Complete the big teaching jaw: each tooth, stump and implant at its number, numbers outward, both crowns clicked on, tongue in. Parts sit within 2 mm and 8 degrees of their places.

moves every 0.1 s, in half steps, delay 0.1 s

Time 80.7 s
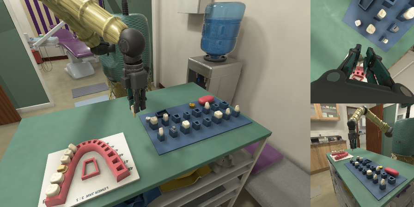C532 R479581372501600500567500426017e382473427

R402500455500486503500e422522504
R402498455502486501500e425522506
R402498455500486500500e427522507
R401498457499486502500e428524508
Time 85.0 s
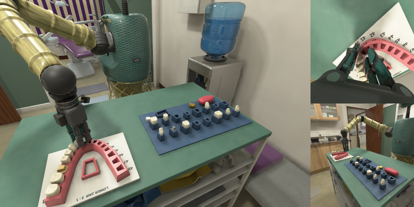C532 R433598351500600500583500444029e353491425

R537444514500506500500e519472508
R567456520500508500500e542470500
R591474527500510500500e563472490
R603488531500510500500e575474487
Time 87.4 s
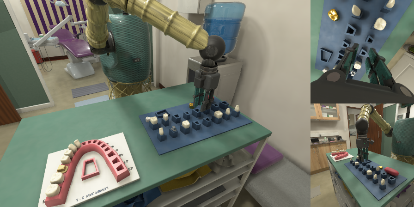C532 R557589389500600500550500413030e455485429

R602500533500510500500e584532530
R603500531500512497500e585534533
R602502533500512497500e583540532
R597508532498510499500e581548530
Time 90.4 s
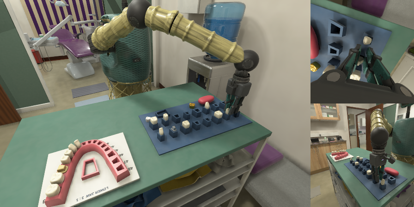C532 R592604399500600500538500408016e487506439

hold
R500500500500500500493
R500490500e493500495
R500474500
R500456500
R500442503
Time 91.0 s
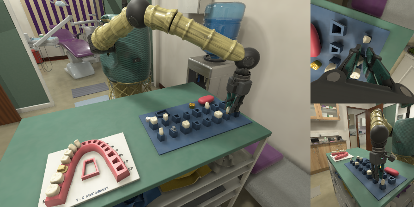C532 R592599399500600500538500408016e486504439

R491436499
R472434490
R444440482e445448484
R418452474502498501500e424444473
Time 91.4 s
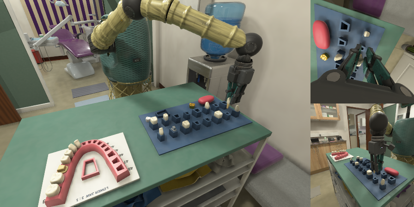C532 R586586397500600499538499408016e479494439

R401468470e415444472
R395482468502498501500e410450471
R395492468502498501500e410458471
R394498467502498501500e412464475
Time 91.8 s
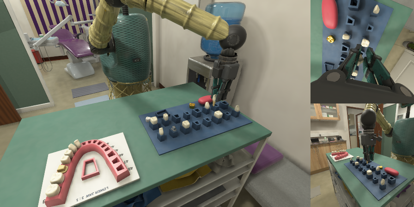C532 R567581392500600500540500408016e465485435

R394500467502496501500e413470478
R394498467e412472479
R394498467499498502500e413476481
R394500467e414478483
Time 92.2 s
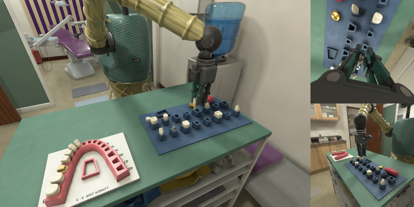C532 R541581384500600500542500409016e441477429

R395500468502498501500e414482486
R395498468502498501500e415484489
R394500467e414488491
R394498467499498502500e414490493
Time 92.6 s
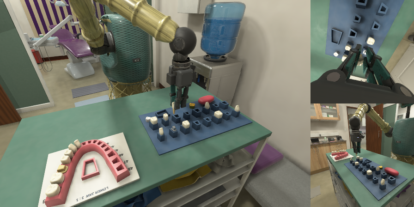C532 R518581377500600500543500410016e422473426

R395498468499496502500e414492493
R395500468e416496497
R395500468502498501500e415498499
R394500470502498501500e417502500
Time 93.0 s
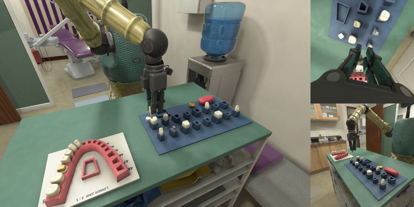C532 R496581370500600500545500411016e403472426

R393498468e417502503
R393498468499498502500e419504504
R395498468e419508504
R395498468502498501500e422510506
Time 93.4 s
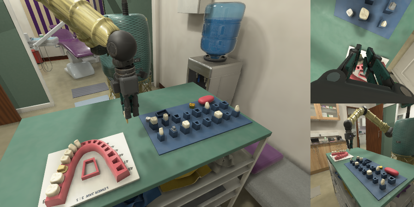C532 R475581364501600500546500411016e388473426

R395500468502496501500e423512509
R395498468e423512512
R397502469499498502500e428514513
R399508470499498502500e431518510
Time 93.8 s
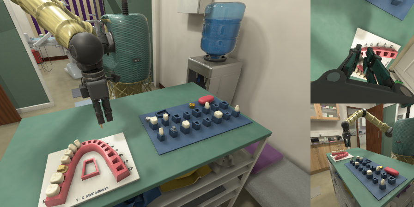C532 R450581357501600500548500412016e367476429

R420516475e447520506
R449528486e471518499
R477526494e491512496
hold
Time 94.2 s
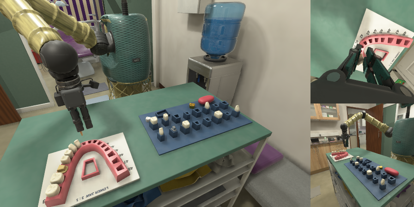C532 R437586353500600500549500413016e359480429

hold
hold
R500500500500498500500
hold
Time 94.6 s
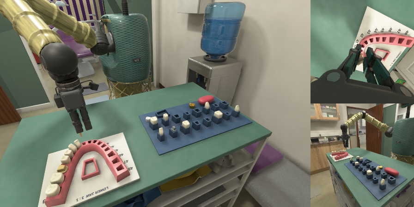C532 R437586353500600500549500413016e359480429

hold
R502506501
R502518501
R502530501
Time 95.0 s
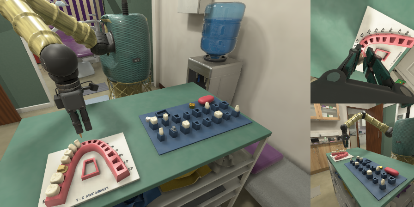C532 R437588353500600500549500413016e359481429

R502536501
R502538501e504516488
R502538501e502518487
R500534500e504514488
